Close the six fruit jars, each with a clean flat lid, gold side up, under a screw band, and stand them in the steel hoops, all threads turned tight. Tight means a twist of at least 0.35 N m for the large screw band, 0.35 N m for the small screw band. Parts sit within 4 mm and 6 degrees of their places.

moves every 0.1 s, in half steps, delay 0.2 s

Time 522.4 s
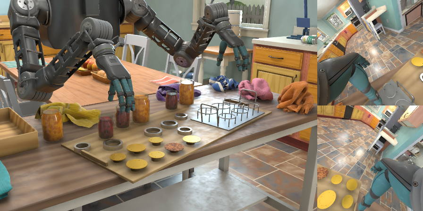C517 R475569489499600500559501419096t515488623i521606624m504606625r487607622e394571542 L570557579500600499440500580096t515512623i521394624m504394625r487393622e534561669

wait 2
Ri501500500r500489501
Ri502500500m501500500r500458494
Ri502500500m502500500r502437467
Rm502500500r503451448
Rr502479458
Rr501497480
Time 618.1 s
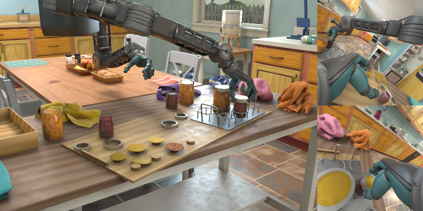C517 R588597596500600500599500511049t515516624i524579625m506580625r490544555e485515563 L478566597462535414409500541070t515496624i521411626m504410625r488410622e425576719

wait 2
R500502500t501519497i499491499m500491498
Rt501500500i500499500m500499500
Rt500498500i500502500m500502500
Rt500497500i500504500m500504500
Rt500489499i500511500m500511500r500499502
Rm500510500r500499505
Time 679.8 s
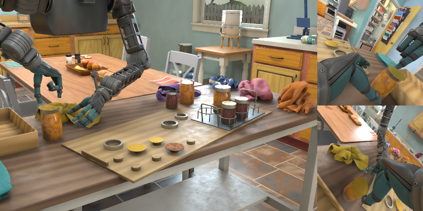C517 R406581542505600495556501583047t515504623i515589624m506544574r490540566e315491539 L423599552419542459455500589096t515509624i521398625m504398625r487397621e476572679

Rt500490501i505508502m499509532
Rt500487500i506512500m499537546
Rt500488499i506511499m501559536
Rm501545517
Rm501527502
Rm501511499
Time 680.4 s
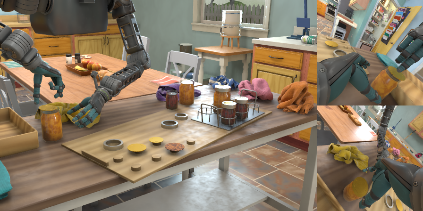C517 R406581542505600495556501583093t515489623i522605624m505589626r490540566e315491539 L423599552419542459455500589096t515509624i521398625m504398625r487397621e476572679

hold
hold
hold
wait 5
R500500500500480500500t500510501i500492501m500494500
R498498500502458502500
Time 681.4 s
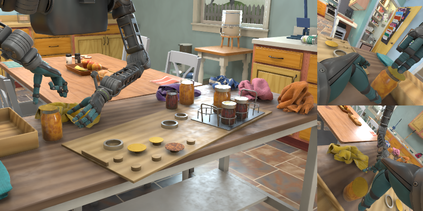C517 R406581542505600495556501583096t515488623i523606624m507606625r490540566e315491539 L423599552419542459455500589096t515509624i521398625m504398625r487397621e476572679

R500498500502434502500t500507501i500493500m500494500
R500498500502416502500i500499500m500499500
R500502502501408504500i500499500m500496500
R500504500501408504500
R500504500501408504500
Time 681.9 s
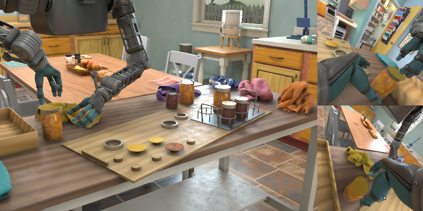C517 R405581543505600500496500600087t515497624i523597625m507599625r490540566e327500530 L423599552419542459455500589096t515509624i521398625m504398625r487397621e476572679

R502504500501408504500e568536468
R502506500499406504500
R502506500497406505500
R500504500497408505500
R500502502497412505500
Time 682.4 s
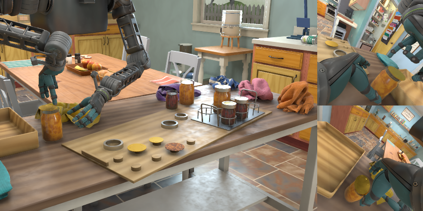C517 R406582543501600503426499567085t515497624i523596625m507597625r490540566e344509523 L423599552419542459455500589096t515509624i521398625m504398625r487397621e476572679

R500502500496428503500
R500504500498448502500e519500493
R498502500500472502500
hold
hold
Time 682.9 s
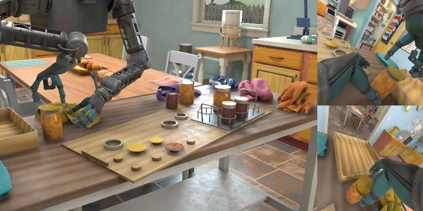C517 R406582543497600501400497507085t515497624i523596625m507597625r490540566e351512521 L423599552419542459455500589096t515509624i521398625m504398625r487397621e476572679

hold
R498518502
R498534502
R498536502
R498526500
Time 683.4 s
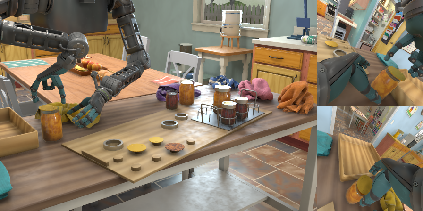C517 R405586543497600501400497507085t515497624i523596625m507597625r490540566e352513521 L423599552419542459455500589096t515509624i521398625m504398625r487397621e476572679

R498514500
hold
hold
hold
Rt500511500i500489500m500489500
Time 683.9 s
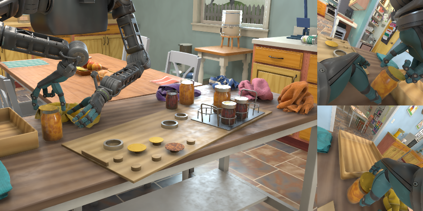C517 R405590544497600501400497507084t515497625i523596625m507596625r490540566e352514521 L423599552419542459455500589096t515509624i521398625m504398625r487397621e476572679

Rt500503500i500498500m500498500r500500499
Rt500502500i500497500m500496500r499500500
Rt500503500i500495500m500495500r499500500
Rt500504500i500495500m500495500r500500501
Ri500496500m500496500r501500500
Rt500503500i500501500
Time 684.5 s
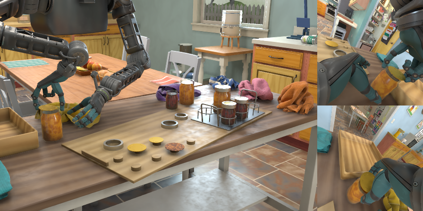C517 R405590543497600501400497507068t515505625i523588625m507587625r490540566e352514521 L423599552419542459455500589096t515509624i521398625m504398625r487397621e476572679

Rt500501500i500498500r500500499
Rt500501500r500500498
Rt500501500i500497500m500498500r500500497
Rt500502500
Rr500501498
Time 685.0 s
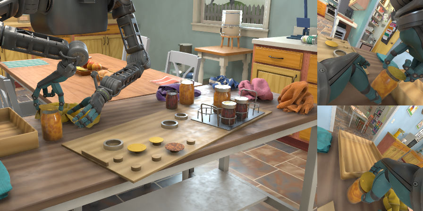C517 R405590543497600501400497507065t515507625i523587625m506586625r490540564e352514521 L423599552419542459455500589096t515509624i521398625m504398625r487397621e476572679

Rt500502500i500497500m500499500
Rm500498500
Rt500501500i500498500m500501500r500499504
Rm500501500
hold
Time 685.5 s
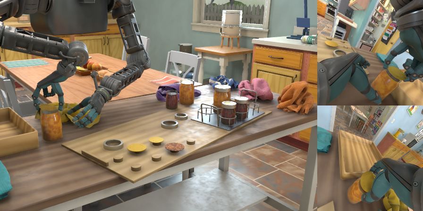C517 R405590544497600501400497507063t515508625i524586625m506585625r490540565e352514521 L423599552419542459455500589096t515509624i521398625m504398625r487397621e476572679

Rt500491499i500508500m500509500
Rt500489499i500510500
Rt500492500i500509500
Rt500498500i500502500
Ri500498500
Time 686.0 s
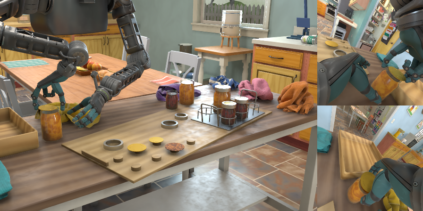C517 R405590543497600501400497507081t515499624i524595625m507594625r490540566e352514521 L423599552419542459455500589096t515509624i521398625m504398625r487397621e476572679

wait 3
R500492500
R500474500
R500462500
R500460500
R500470500
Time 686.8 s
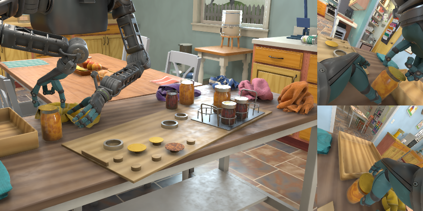C517 R405585544497600501400497507080t515499624i524594625m507594625r490540566e351513521 L423599552419542459455500589096t515509624i521398625m504398625r487397621e476572679

R500486500
hold
hold
hold
R502506498500460498500t500496500i500504500m500504500e510494497
R504512497500428498500e523484493
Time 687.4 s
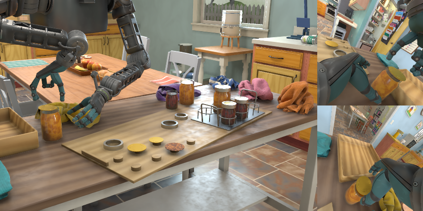C517 R405581543497600500400497504080t515499624i524594625m506594625r490540566e350512521 L423599552419542459455500589096t515509624i521398625m504398625r487397621e476572679

R504508499500446500500e517482492
hold
hold
hold
R497518505
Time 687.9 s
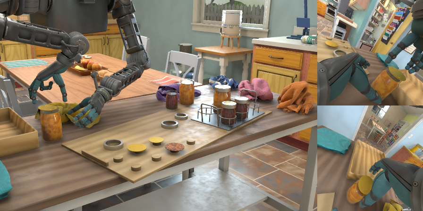C517 R406582543498600500404498472088t515495624i524598625m507598625r490540566e353509520 L423599552419542459455500589096t515509624i521398625m504398625r487397621e476572679

R493534509e514500498
R495536507e514496496
R498526502e512500498
R500514500e508500499
hold
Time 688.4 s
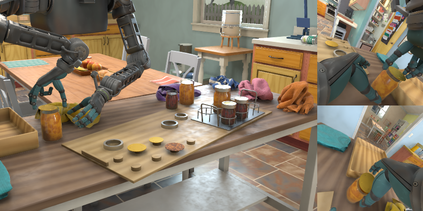C517 R405589544497600500404497472088t515495624i524598625m507598625r490540566e356509519 L423599552419542459455500589096t515509624i521398625m504398625r487397621e476572679

hold
hold
Rt500513500i500487500m500488500
hold
Rt500503500i500499500m500499500
Rt500500501i500502500m500502500r500501498
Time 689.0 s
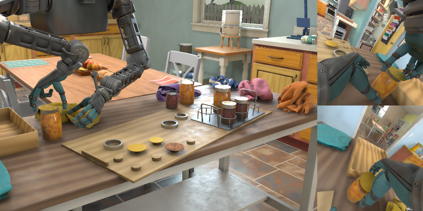C517 R405590544498600500404498472074t515502624i524591626m507591625r490540566e356509519 L423599552419542459455500589096t515509624i521398625m504398625r487397621e476572679

Rt500504500i500497500m500498500r500500497
Rr500500497
Rt500502500m500496500r500500502
Rt500501500i500499500m500499500r500500502
Rt500501500r500501500
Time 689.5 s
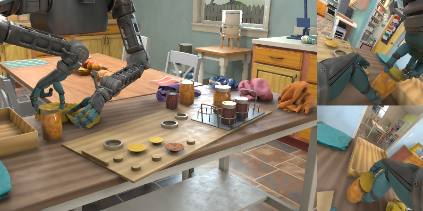C517 R405590544498600500404498472065t515508624i524588625m507587625r490540563e356509519 L423599552419542459455500589096t515509624i521398625m504398625r487397621e476572679

Rt500502500i500498500m500499500r500500498
Rr500500498
Rt500502500i500497500r500500498
Rm500499500
Rt500501500i500499500r499500500
Rt500499500i500501500m500501500r500500501
Rt500498500i500503500m500503500
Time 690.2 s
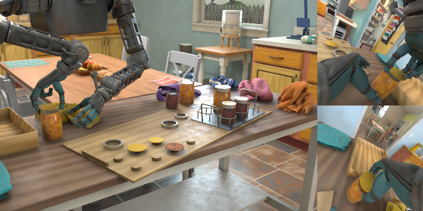C517 R405590544498600500404498472065t515507624i524588625m506586625r490541563e356509519 L423599552419542459455500589096t515509624i521398625m504398625r487397621e476572679

Rt500495500i500505500m500505500
Rt500493500i500506500m500507500r500500501
Rr500500502
hold
Ri499500500
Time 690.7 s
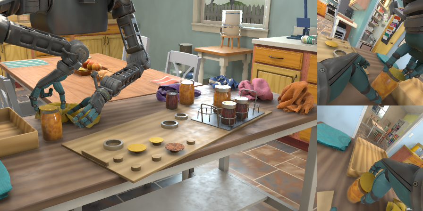C517 R405590544498600500404498472078t515501625i524594625m507593625r490541564e356509519 L423599552419542459455500589096t515509624i521398625m504398625r487397621e476572679

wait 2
R500492500
R500474500r500499501e500482498
R500462500e497472496
R500460500e498474498
R498470500e498482500
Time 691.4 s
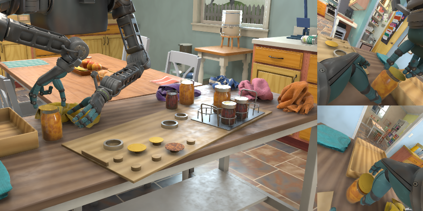C517 R405585544498600500404498472080t515500624i523595625m507594625r490540566e356506519 L423599552419542459455500589096t515509624i521398625m504398625r487397621e476572679

R498486500
hold
R500500500
hold
R502510500500504500500
R504528497500514500500
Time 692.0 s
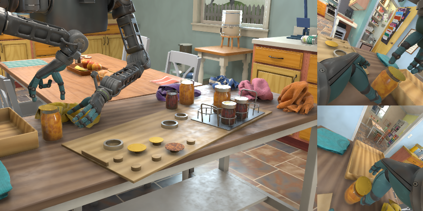C517 R405581544498600500404498472080t515500624i523595625m507594625r490540566e355503519 L423600552419542459455500589096t515509624i521398625m504398625r487397621e476572679

R504536497500516500500
R502532498
R500522500
hold
hold
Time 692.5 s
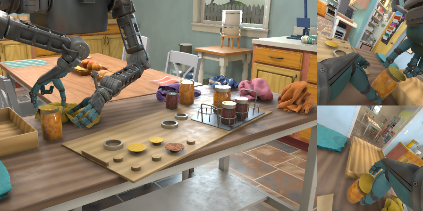C517 R405588544497600500402497480080t515500624i523595625m507594625r490540566e357506519 L423599552419542459455500589096t515509624i521398625m504398625r487397621e476572679

hold
hold
R502500500
R506500501
R508502501
R508502501
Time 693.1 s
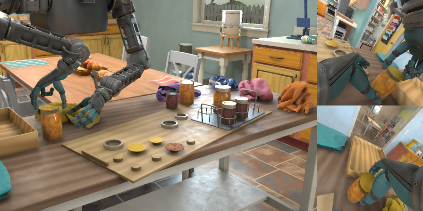C517 R406588544498600500402498480080t515500624i523595625m507594625r490540566e358506518 L423599552419542459455500589096t515509624i521398625m504398625r487397621e476572679

R508502503
R508502503
R506500501
R502500500
hold
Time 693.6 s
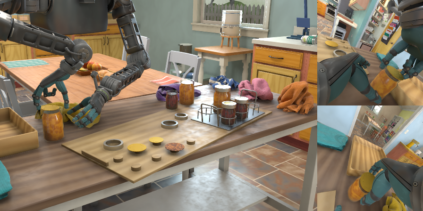C517 R408589544498600500402498480080t515500624i523595625m507595625r490540566e360506518 L423599552419542459455500589096t515509624i521398625m504398625r487397621e476572679

hold
R496500499
R494500499
R492500499
R490500499
R490500497
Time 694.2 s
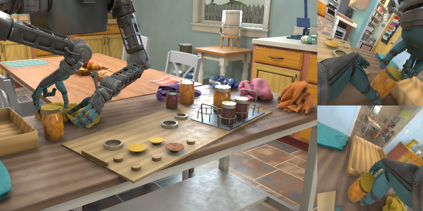C517 R407589544498600500402498480080t515500624i523595625m507594625r490540566e359506518 L423599552419542459455500589096t515509624i521398625m504398625r487397621e476572679

R492500497500506500500
R496500499500528500500
R500500500500554500500
R500500500500576500500
R500502500500588500500
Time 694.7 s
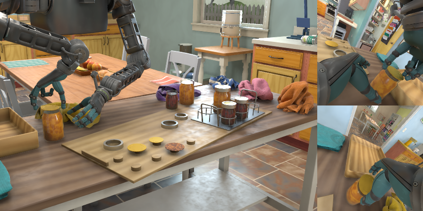C517 R405589544498600500400498494080t515500624i523595625m507594625r490540566e356506519 L423599552419542459455500589096t515509624i521398625m504398625r487397621e476572679

R500502500500594500500e465494509
R500500500500596500500
R500500500500596500500
R500502500502594500500
R500502500502582500500
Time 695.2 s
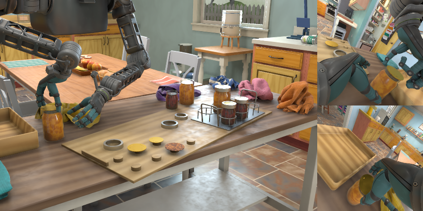C517 R405589544498600501430498571080t515500624i523595625m507594625r490540566e345505522 L423599552419542459455500589096t515509624i521398625m504398625r487397621e476572679

R500500500500566500500
R500500500500538500500
hold
hold
R502502500499498506500t500505500i500493500m500494500
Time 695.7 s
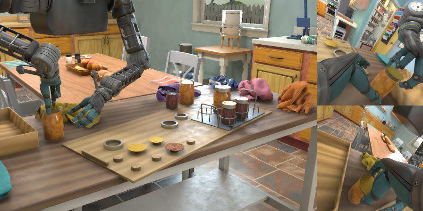C517 R405589544499600503481497598080t515500624i523595625m507594625r490540566e335503526 L423599552419542459455500589096t515509624i521398625m504398625r487397621e476572679

R504502499498498512500t500501500i500498500m500499500
R504500499499500510500t500503500i500498500m500499500r500501498
Rt500504500i500494500m500495500r500501500
Ri500494500m500495500
Rt500504500i500495500m500495500r500500501
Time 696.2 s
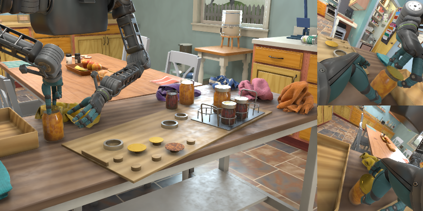C517 R405590544493600502481497598074t515503625i523591625m506592625r490540565e338504524 L423599552419542459455500589096t515509624i521398625m504398625r487397621e476572679

Rt500504500i500497500m500496500
Rt500504500
R500500500t500502500i500498500r500500499
Rt500502500i500498500r500500498
Rt500502500i500497500m500499500r500500497
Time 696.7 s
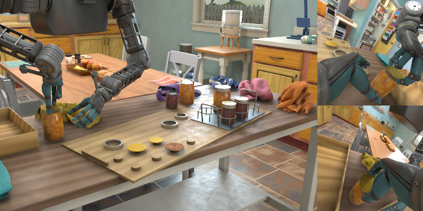C517 R405590544493600502481497598061t515508624i523584625m506584625r490541566e338504524 L423599552419542459455500589096t515509624i521398625m504398625r487397621e476572679

hold
Rt500503500
Rm500499500r500500499
hold
R500498500
R498494500499500492500
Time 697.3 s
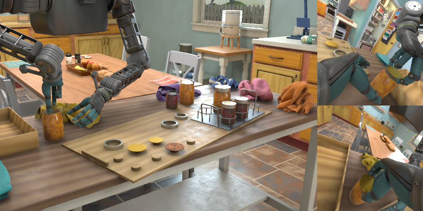C517 R405590544493600502481497598060t515509624i523583625m506584626r490541563e338504524 L423599552419542459455500589096t515509624i521398625m504398625r487397621e476572679

R498492500500500486500
R498496500501500490500
hold
hold
R502500500
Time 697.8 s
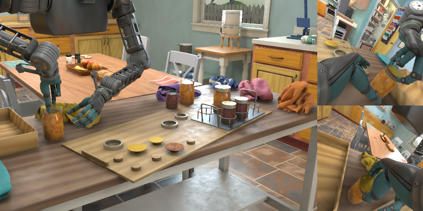C517 R405588544500600502481498598059t515509624i523583625m506584626r490541563e335503526 L423600552419542459455500589096t515509624i521398625m504398625r487397621e476572679

R504502501
R506504501
R504506499
R500506500
R500506502
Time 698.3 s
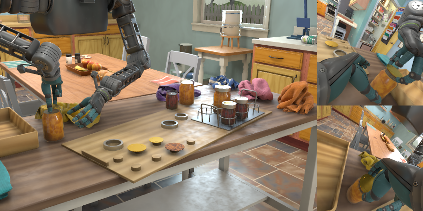C517 R406589544500600502481498598060t515509624i523583625m506584626r490541563e336503525 L423599552419542459455500589096t515509624i521398625m504398625r487397621e476572679

hold
R500502500
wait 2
Rt500502500
Rt500501500i500499500
Rt500499500i500501500m500501500
Rt500497500i500504500m500504500
Rt500495500i500506500m500506500
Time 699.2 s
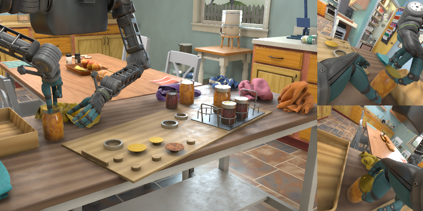C517 R406590544500600502481498598060t515508624i524583625m506584626r490541563e336503525 L423599552419542459455500589096t515509624i521398625m504398625r487397621e476572679

Rt500491500i500510500m500510500r500500502
Rt500493500
Rr500500503
hold
hold
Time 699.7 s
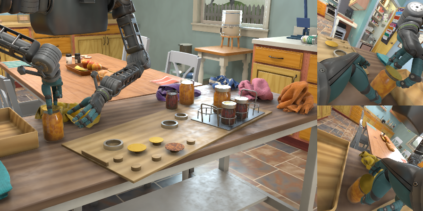C517 R406590544500600502481498598081t515499624i524594625m506595626r490541566e336503525 L423599552419542459455500589096t515509624i521398625m504398625r487397621e476572679

R500496500
R502476498
R511458488
R536468457500506500500
R568492424500514500500e557502474
R589508413500522500500
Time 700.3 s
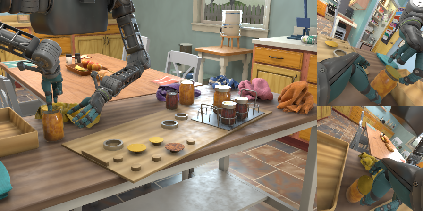C517 R409584540500600502482498598081t515499624i524594625m506595626r490541566e337503525 L422600552419542459455500589096t515509624i521398625m504398625r487397621e476572679

R600516418498530500500
R606522435498532500500
R615522452498532500500e595518483
R622524477498532498500 Le508496497
R623528499496532499500
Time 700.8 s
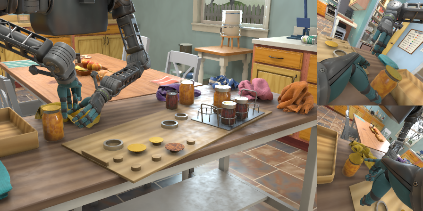C517 R437588520499600502508498600081t515499624i524594625m506595626r490541566e360507518 L423600552419542459455500589096t515509624i521398625m504398625r487397621e476572680

R611550513498534500500
R591572516498532500500
R554574511498526498500
R523562507498520498500
R504536501
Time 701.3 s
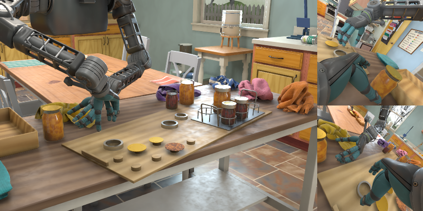C517 R463602522500600501536500593081t515499624i524594625m506595626r490541566e381515519 L423600552419542460455500589096t515509624i521398625m504398625r487397621e477572679

hold
R500502500
hold
hold
hold
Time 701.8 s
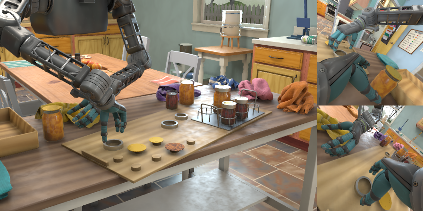C517 R464607522500600500540500592081t515499624i524594625m506595626r490541566e381518520 L423599552419542459455500589096t515509624i521398625m504398625r487397621e477572679

R503520504 L479508491
R505540507 L457518482
R501542506 L440528476500502500500
R500530502e511512507 L438532472
R502516500e508502503 L450526475
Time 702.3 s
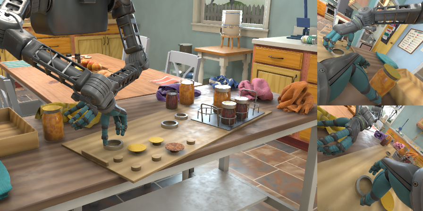C517 R464613523500600500540500592081t515499624i524594625m506595626r490541566e384521521 L415603549419542460456500590096t515509624i521398625m504398625r487397621e471573675

L465518483
L485510492
hold
L500500500
hold
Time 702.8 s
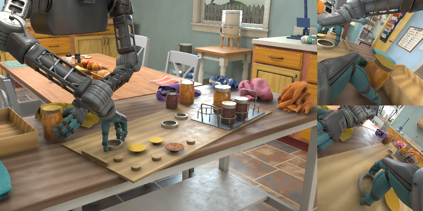C517 R464615523500600500540500592081t515499624i524594625m506595626r490541566e385522522 L407607545419542460456500590096t515509624i521398625m504398625r487397621e464572670

Rt500506500i500494500m500494500 Lt500493500i500506500m500506500r500506500
Rt500512500i500489500m500488500 Lt500486500i500513500m500512500r500512500
R500500498t500502500i500499500m500500499 Lt500487500m500512500r500512500
Rt501512500i500494500m500495499r500500499 Lt500488500i500511500m500512500r500512500
Rt502528497i499486499m500487498r500500497 Li500501500m500505500r500505500
Rt503543490i498477497m499478496 Lt500490500i500504500m500501500r500504500
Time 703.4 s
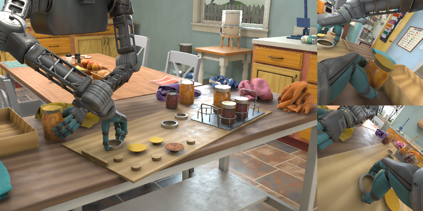C517 R464615523500600500540500592067t515506625i524588625m506589625r490541566e385522522 L407607545419542460456500590070t515495624i521410625m504411625r487411621e464573670

Rt503543489i498477497m499479495r500500497 Lt501473498i500513500m500506499
Ri498476497m500478495r500500497 Lt503457491i500523498m501511498r500506500
Rt502536492i499478498m500480497 Lt504453489i499527498m501514498r501507500
Rt501530495i499482499m500484498r500500497 Lt503454488i499527497m500515498
Rt500522497i499487499m500488498 Lt503454488i499528497m500515498
